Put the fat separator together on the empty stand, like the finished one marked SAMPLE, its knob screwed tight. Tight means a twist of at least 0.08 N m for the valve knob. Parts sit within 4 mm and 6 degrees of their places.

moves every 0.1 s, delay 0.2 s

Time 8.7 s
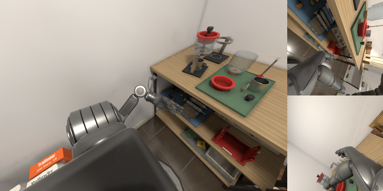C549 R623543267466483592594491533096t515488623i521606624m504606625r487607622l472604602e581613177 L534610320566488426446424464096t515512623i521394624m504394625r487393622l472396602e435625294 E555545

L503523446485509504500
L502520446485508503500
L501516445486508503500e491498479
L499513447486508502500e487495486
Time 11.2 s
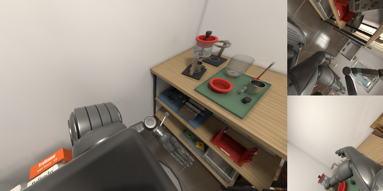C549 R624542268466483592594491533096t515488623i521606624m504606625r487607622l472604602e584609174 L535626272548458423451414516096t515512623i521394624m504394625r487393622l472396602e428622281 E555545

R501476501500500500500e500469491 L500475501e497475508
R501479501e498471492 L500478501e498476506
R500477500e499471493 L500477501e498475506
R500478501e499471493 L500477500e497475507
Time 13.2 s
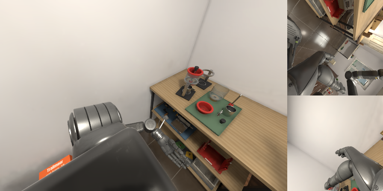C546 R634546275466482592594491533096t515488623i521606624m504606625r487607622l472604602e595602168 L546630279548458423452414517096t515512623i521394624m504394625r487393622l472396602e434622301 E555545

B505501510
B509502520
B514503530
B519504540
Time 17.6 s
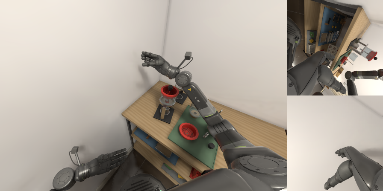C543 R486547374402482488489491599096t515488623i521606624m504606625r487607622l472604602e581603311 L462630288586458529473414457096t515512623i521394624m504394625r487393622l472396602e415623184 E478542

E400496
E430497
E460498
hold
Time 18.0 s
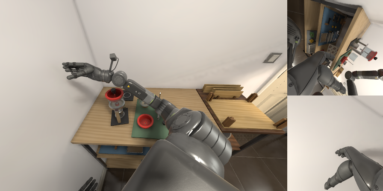C542 R416547349422482441441491580096t515488623i521606624m504606625r487607622l472604602e530603342 L438631263560458568498414449096t515512623i521394624m504394625r487393622l472396602e449624149 E448541

hold
hold
hold
hold
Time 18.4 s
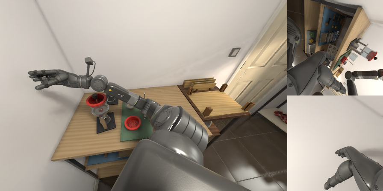C541 R395547331434482427427491568096t515488623i521606624m504606625r487607622l472604602e509604346 L433631251546458578508414450096t515512623i521394624m504394625r487393622l472396602e465624141 E437541

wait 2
R500498500499500500500
R500496500495499501500
R500493500490498503500e498503497
R500489500485497504500e497504496
R502485501480496505500e496506495
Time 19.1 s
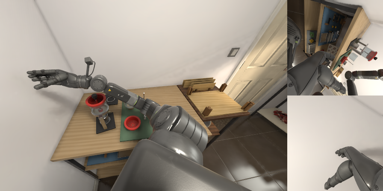C541 R395546331435479427427493567096t515488623i521606624m504606625r487607622l472604602e508604346 L433631251546458578508414450096t515512623i521394624m504394625r487393622l472396602e465624141 E437541

R503482503475495506500e494508492
R504481505470493508500e494510490
R506479508466491510500e493510489
R508480512462489511500e493512488
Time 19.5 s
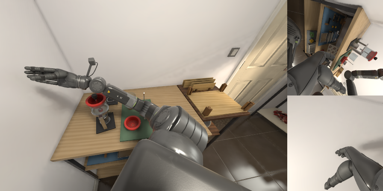C541 R396540332440458432424504564096t515488623i521606624m504606625r487607622l472604602e507606344 L433631251546458578508414450096t515512623i521394624m504394625r487393622l472396602e465624141 E437541

R510481517458488512500e492513486
R512483521455486514500e491513484
R521476527452483520500e489512483
R537466535449482529500e487511482
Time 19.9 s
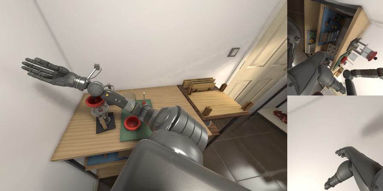C541 R401530339460417461412522543096t515488623i521606624m504606625r487607622l472604602e504610339 L433631251546458578508414450096t515512623i521394624m504394625r487393622l472396602e465624141 E437541

R553461543447480538500e485511482
R563470548447479543500e484510481
R566486551448477548500e484510480
R565503550450476551500e484509479
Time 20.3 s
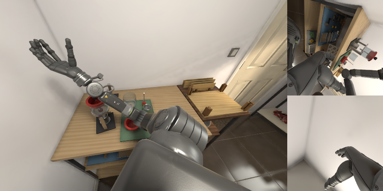C541 R418517356503402521400499509096t515488623i521606624m504606625r487607622l472604602e499615333 L433631251546458578508414450096t515512623i521394624m504394625r487393622l472396602e466624141 E437541

R566517551453477556500e483507479
R570528553456480560500e484506481
R571537551460485562500e485504483
R567546543465489563500e486502485
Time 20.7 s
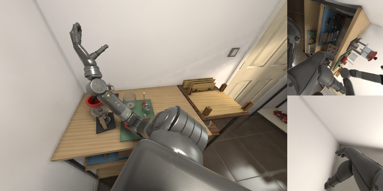C541 R442520375537445574418443499096t515488623i521606624m504606625r487607622l472604602e493618325 L433631251546458578508414450096t515512623i521394624m504394625r487393622l472396602e465624141 E437541

R560554533469494563500e486502485
R552558523472498562500e486502485
R543559513475502560500e487501486
R534558505478505556500e488501487
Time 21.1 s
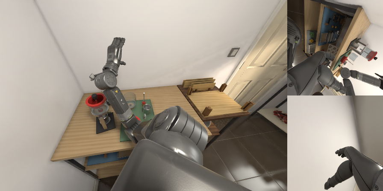C541 R471543394534529590494406533096t515488623i521606624m504606625r487607622l472604602e488620319 L433631251546458578508414450096t515512623i521394624m504394625r487393622l472396602e465624141 E437541

R527554499480508552500e489501488
R522550494482510547500e490500489
R517544491484511541500e491500490
R512539489486511535500e493500491
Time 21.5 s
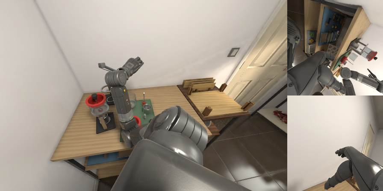C541 R482567395501567575558439554096t515488623i521606624m504606625r487607622l472604602e484621314 L433631251546458578508414450096t515512623i521394624m504394625r487393622l472396602e465624141 E437541

R508532489488510529500e493500493
R506526489489510524500e494499495
R504520491491508518500e496499496
R503513494494506512500e497499497
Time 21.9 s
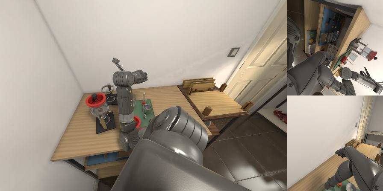C541 R486582390477574564584482551096t515488623i521606624m504606625r487607622l472604602e481621310 L433631251546458578508414450096t515512623i521394624m504394625r487393622l472396602e465624141 E437541

R501508496496503507500e498499498
hold
hold
hold
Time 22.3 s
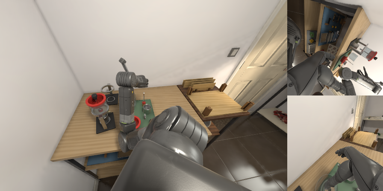C541 R487587388470574560589499545096t515488623i521606624m504606625r487607622l472604602e480621308 L433631251546458578508414450096t515512623i521394624m504394625r487393622l472396602e465624141 E437541

hold
hold
hold
R499499500
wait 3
R497512499500506500500t500505501i500495501m500495500r500495500l500497502
R495525497500511500500t500510501i500490501m500489500r500489500l500492504e506511479
R492537496500516500500t500511501i500488501m500488500r500488500l500491505e516517477
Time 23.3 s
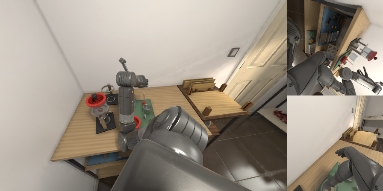C541 R487588388470574560589500545096t515488623i521606624m504606625r487607622l472604602e480620308 L433631251546458578508414450096t515512623i521394624m504394625r487393622l472396602e465624141 E437541

R492541497500518500500t500513500i500488500m500488500r500488500l501492504e525517485
R493540498500517500500t500512500i500489500m500488500r500488500l501493503e524513491
R495534500500514500500t500512500i500489500m500488500r500488500l501491502e514508493
R496525502500511500500t500513500i500488500m500488500r500488500l500489502e504503494
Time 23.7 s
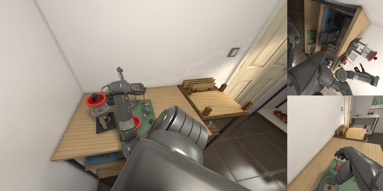C541 R485602387484574565597500525074t515502624i521591626m504592625r488592622l472595607e485626301 L433631251546458578508414450096t515512623i521394624m504394625r487393622l472396602e465624141 E437541

R496516502500507500500t500512500i500488500m500488500r500488500l500489501e499501496
R498508501500504500500t500510500i500490500m500489500r500490500l500488500
Rt500502500i500495500m500495500r500495500l500496500
Rt500502500i500497500m500497500r500497500l500497500
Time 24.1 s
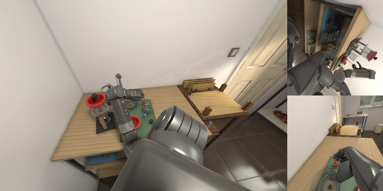C541 R484611387492574567599500512045t515517624i521576626m504577625r488577622l473582610e488628299 L433631251546458578508414450096t515512623i521394624m504394625r487393622l472396602e465624141 E437541

Rt500498500l500498500
Rt500505499i500496499m500498499
R499499501t500501500i500499500m500499500l500500499
Rt500504500i500498500m500499500l500499500
Rt500509499i500496500m500497500
Rt500501500i500501500m500500501
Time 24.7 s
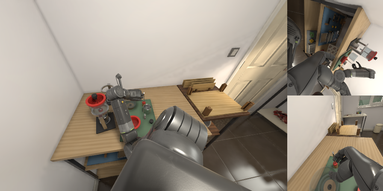C541 R484611387493574567599500511035t515521624i521570625m504572625r488573622l473575609e488628299 L433631251546458578508414450096t515512623i521394624m504394625r487393622l472396602e465624141 E437541

Rm500501500
hold
R500504502
R501513504
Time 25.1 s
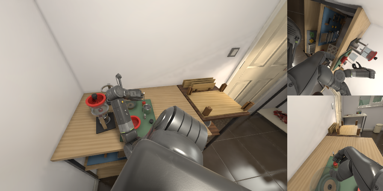C541 R484611387493574567599500511030t515525624i521569625m504571626r488573622l473575609e488627299 L433631251546458578508414450096t515512623i521394624m504394625r487393622l472396602e465624141 E437541

R501521507t500504500i500495500m500495500r500495500l500495500
R501525508500499500500l500491500
R501524508t500504500i500495500r500495500l500496500
R500520507t500504500i500495500m500495500r500495500l500495500
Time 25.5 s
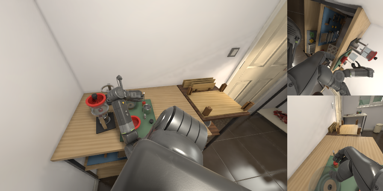C541 R484616389493574567599500511033t515523624i521571625m504571625r488572622l473574609e490628298 L433631251546458578508414450096t515512623i521394624m504394625r487393622l472396602e465624141 E437541

R499516506i500496500m500496500r500496500
R499512505t500503500m500496500
R499509504m500499500
Rt500508498i500495499m500498499r500499500
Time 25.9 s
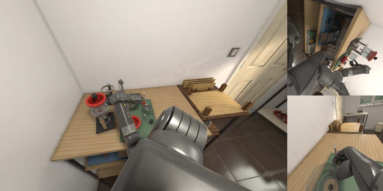C541 R484623391492574567599500512023t515527624i521565625m504566625r488566622l473567610e492630296 L433631251546458578508414450096t515512623i521394624m504394625r487393622l472396602e465624141 E437541

Rt499500500i500499500m500499500
Rt500505499i500497499m500498500
Rt500498501i500499500r500498500l500497500
Rt500502500i500496500m500496500r500495500l500494500
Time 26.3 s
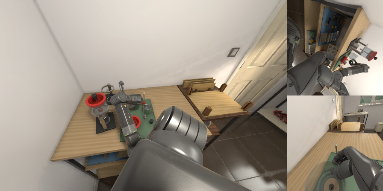C541 R484626392492574567599500512014t515532623i521561625m504563625r488564622l473565610e493630296 L433631251546458578508414450096t515512623i521394624m504394625r487393622l472396602e465624141 E437541

Rt500502501i500497501m500495500r500495500
Ri500497500r500495500l500494500
Rt500503500i500496500m500495500r500495500l500494500
Rt500504500i500495500m500495500r500495500l500494500
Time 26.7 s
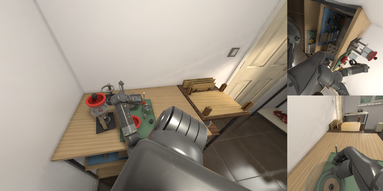C541 R484626392492574567599500512009t515534624i521558625m504558625r488559622l472560610e493630296 L433631251546458578508414450096t515512623i521394624m504394625r487393622l472396602e465624141 E437541

Rt500505500m500495500r500495500
Ri500495500m500496500r500496500
hold
Rt500507497i500495498m500498499r500495500l500496500
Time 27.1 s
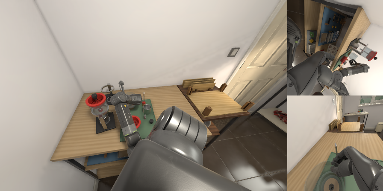C541 R484626392492574567599500512001t515537625i521553626m504553625r488553622l472554610e493630296 L433631251546458578508414450096t515512623i521394624m504394625r487393622l472396602e465624141 E437541

Rt501516494i499492496m500497498
Rt502522491i499490495m500496497
R500496500m500495497r501496498
R500491500i499488495m501494497
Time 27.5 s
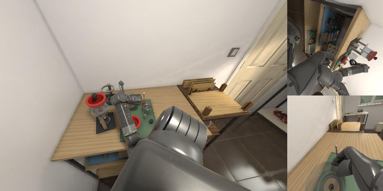C541 R484626392492574567599500512000t515539624i521552625m504552625r487549622l472550610e493630296 L433631251546458578508414450096t515512623i521394624m504394625r487393622l472396602e465624141 E437541

R500485500
R499483500e497497509
R499484500r500498499l500499500
R500487501
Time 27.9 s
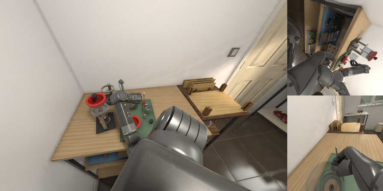C541 R484623392492574566599500512000t515540624i521552625m505551625r488548622l472550610e492629296 L433631251546458578508414450096t515512623i521394624m504394625r487393622l472396602e465624141 E437541

R500490500
R500494500
hold
hold
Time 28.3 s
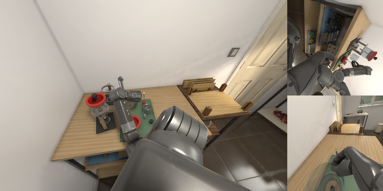C541 R484618392492574567599500512000t515540624i521552625m505551625r487548621l472549610e491629299 L433631251546458578508414450096t515512623i521394624m504394625r487393622l472396602e465624141 E437541

hold
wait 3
R498487502500496501500
R495474504499492501500
R488460509499487501500
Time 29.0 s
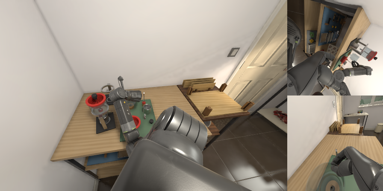C541 R484618392492574567599500512000t515540624i521552625m505551625r487548621l472549610e491628299 L433631251546458578508414450096t515512623i521394624m504394625r487393622l472396602e465624141 E437541

R479455514499484502500e486484529
R470454520500482502500e483480534
R464459523499481502500e481477533
R459466526499481502500e480475530
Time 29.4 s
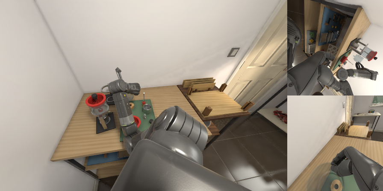C541 R478603396479575563596502530000t515539624i521551625m505551625r487548621l472549610e487625306 L433631251546458578508414450096t515512623i521394624m504394625r487393622l472396602e465624141 E437541

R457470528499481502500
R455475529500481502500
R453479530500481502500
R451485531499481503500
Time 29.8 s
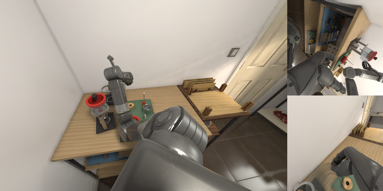C541 R462590406462575554585505553000t515539624i521551625m505551625r487548621l472549610e479615319 L433631251546458578508414450096t515512623i521394624m504394625r487393622l472396602e465624141 E437541

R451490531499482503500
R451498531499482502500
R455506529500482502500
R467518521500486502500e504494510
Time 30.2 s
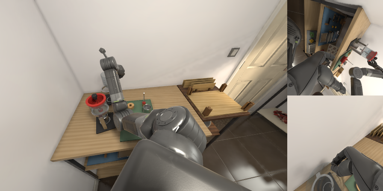C541 R445585417450575543571508570000t515539624i521551625m505551625r487548621l472549610e473604327 L433631251546458578508414450096t515512623i521394624m504394625r487393622l472396602e466624141 E437541

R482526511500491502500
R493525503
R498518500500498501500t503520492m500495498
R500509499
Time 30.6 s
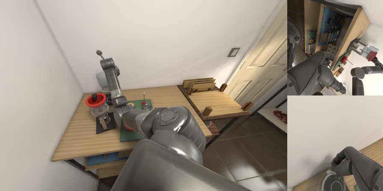C541 R431592425441574532556509583000t515539624i521551625m505551625r487548621l472549610e474600331 L433631251546459578508414450096t515512623i521394624m504394625r487393622l472396602e466624141 E437541

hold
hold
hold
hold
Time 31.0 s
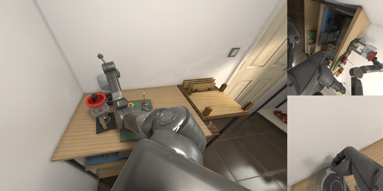C541 R431596426440574531555509583000t515539624i521551625m505552625r487548622l472549610e475603330 L433631251546458578508414450096t515512623i521394624m504394625r487393622l472396602e466624141 E437541

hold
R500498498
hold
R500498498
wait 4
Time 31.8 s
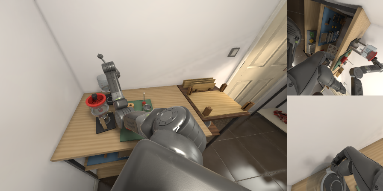C541 R431596425440574531555509583000t515539624i521551625m505552625r487548622l472549610e475603330 L433631251546459578508414450096t515512623i521394624m504394625r487393622l472396602e466624141 E437541

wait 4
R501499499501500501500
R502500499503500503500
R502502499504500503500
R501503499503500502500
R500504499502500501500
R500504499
